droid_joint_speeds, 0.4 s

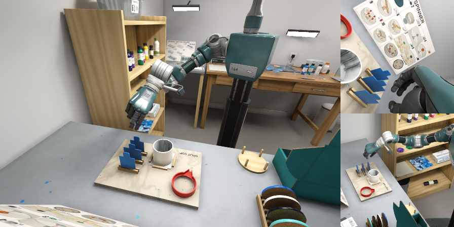R joints 45 31 -32 97 24 -78 -2, 665 -183 1024, 26 -34 -90, 89 45 8, 17, tips 15 31 124, 24 63 125, 6 63 125, -10 40 66, -21 39 60. Torso joints 754. Base. Camera 989 209 1363, -70 -51 -50, -60 80 3

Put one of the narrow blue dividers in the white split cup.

[-0.15, -0.02, -0.04, -0.15, -0.07, 0.26, -0.02, 0.83, 0.000, 0.000, 0.000, 0.000, 0.000, 0.000, 0.000, 0.000, 0.000, 0.000, 0.000, 0.000, 0.000, 0.000, 0.000, 0.000, 0.000, 0.000, 0.000]
